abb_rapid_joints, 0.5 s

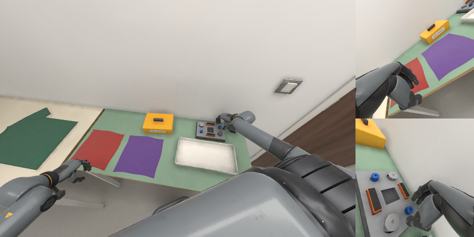R joints -16 56 -9 97 45 -33 11, 468 -492 60, 3 -2 -100, 100 2 3, 41, tips 16 19 123, 26 76 125, 6 76 125, -13 40 66. L joints -21 74 -16 125 46 -34 14, 429 333 131, 0 0 -100, -90 43 0, 24, tips 17 -26 123, 25 -67 124, 6 -67 124, -13 -41 66. Torso joints 770. Base. Camera 121 -28 739, 59 -23 -78, -36 -93 0
T_ROB_R: MoveAbsJ [-15.8,56.3,-9.3,96.9,45.0,-33.0,10.5], vmax, fine, tool0;
T_ROB_R: g_MoveTo 40.6;
T_ROB_R: Set_thumb [16.4,18.5,123.3];
T_ROB_R: Set_index [26.1,75.6,124.7];
T_ROB_R: Set_middle [5.6,75.6,124.6];
T_ROB_R: Set_ring [-13.1,39.8,66.2];
T_ROB_L: MoveAbsJ [-21.2,73.8,-15.7,124.8,46.5,-34.2,14.3], vmax, fine, tool0;
T_ROB_L: g_MoveTo 24.3;
T_ROB_L: Set_thumb [17.1,-26.2,123.1];
T_ROB_L: Set_index [25.4,-67.3,124.3];
T_ROB_L: Set_middle [5.6,-66.8,124.3];
T_ROB_L: Set_ring [-13.2,-40.7,66.5];
Set_torso [769.8];
Set_base [0.0,0.0,0.0];

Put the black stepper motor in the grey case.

T_ROB_R: MoveAbsJ [-16.1,72.1,-8.1,94.2,88.2,-32.8,-29.1], vmax, fine, tool0;
T_ROB_R: g_MoveTo 55.6;
T_ROB_R: Set_thumb [16.3,10.7,123.2];
T_ROB_R: Set_index [26.5,82.8,124.6];
T_ROB_R: Set_middle [5.6,83.0,124.6];
T_ROB_R: Set_ring [-13.3,39.9,66.0];
T_ROB_L: MoveAbsJ [-21.3,73.8,-15.7,124.8,46.5,-34.2,14.3], vmax, fine, tool0;
T_ROB_L: g_MoveTo 24.8;
T_ROB_L: Set_thumb [17.1,-26.0,123.1];
T_ROB_L: Set_ring [-13.3,-40.6,65.9];
